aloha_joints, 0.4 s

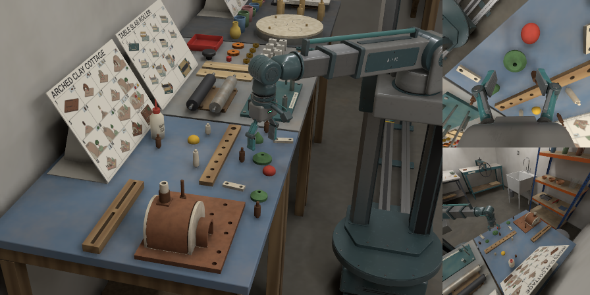R joints 44 96 80 80 0 -96 -103, 491 -433 66, 0 0 -100, 85 -53 0, 76. Torso joints 592. Base. Camera 1973 -141 942, -83 -23 -51, -27 96 0
[0.777, 1.670, 0.080, 0.080, -0.001, -1.668, -1.793, 0.79, 0.592, 0.000, 0.000, 0.000]

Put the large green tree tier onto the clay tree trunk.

[0.777, 1.638, 0.078, 0.078, -0.001, -1.636, -1.828, 0.79, 0.592, 0.000, 0.000, 0.000]
